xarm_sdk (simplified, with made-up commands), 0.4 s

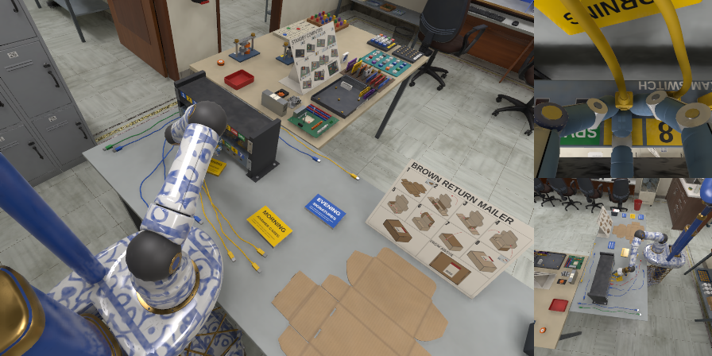R 555 378 88, 74 0 -67, 33 87 37, 5, tips 0 -13 145, 13 7 145, -4 1 145. Base. Camera -3 -323 944, 51 39 -77, 68 -73 8
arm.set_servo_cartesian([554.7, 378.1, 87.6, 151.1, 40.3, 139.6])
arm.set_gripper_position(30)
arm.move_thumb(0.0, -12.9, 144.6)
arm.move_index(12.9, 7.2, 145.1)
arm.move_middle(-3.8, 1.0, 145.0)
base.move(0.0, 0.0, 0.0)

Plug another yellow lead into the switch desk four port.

arm.set_servo_cartesian([553.6, 378.1, 87.1, 150.9, 40.5, 139.5])
arm.set_gripper_position(33)
arm.move_thumb(0.0, -14.1, 144.7)
arm.move_index(13.9, 7.3, 145.2)
arm.move_middle(-4.8, 1.0, 145.0)
